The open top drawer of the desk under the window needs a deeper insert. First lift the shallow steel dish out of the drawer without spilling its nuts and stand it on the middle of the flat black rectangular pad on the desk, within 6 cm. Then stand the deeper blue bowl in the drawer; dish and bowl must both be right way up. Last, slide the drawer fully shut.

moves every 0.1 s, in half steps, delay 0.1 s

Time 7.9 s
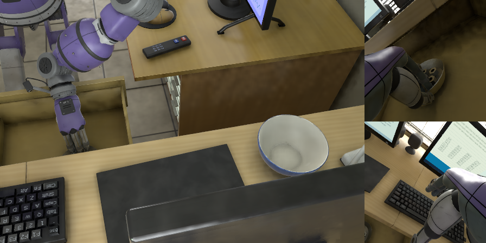C552 R419608364500600500523500403096t515488623i521606624m504606625r487607622e341583398 L436705384512595471463532587000t515462624i521447623m504447623r488438622e479621432

Lt501486496i499513493m501507495
Lt502481494m501509493
Lt502477492i498513493m501511492
Lt503472489m501512492
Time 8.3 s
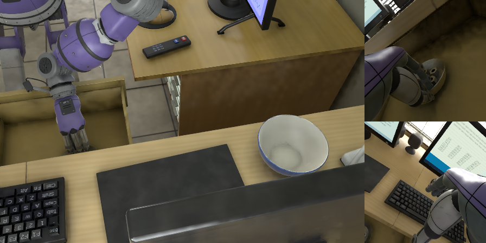C552 R419608364500600500523500403096t515488623i521606624m504606625r487607622e341583398 L436705384512595471463532587000t516463625i524450622m504449621r488438622e479621432

Lt503469486
Lt504468485
hold
hold
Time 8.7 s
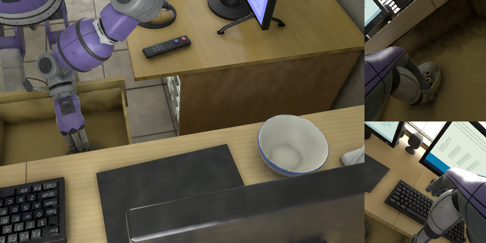C552 R419608364500600500523500403096t515488623i521606624m504606625r487607622e341583398 L436705384512595471463531587000t515461625i517448622m504451620r488438622e479621432

L498482504493500495500e503504503
L496464511488500489500e501502502
L496450517488498489500e500492500
L496442517492500494500
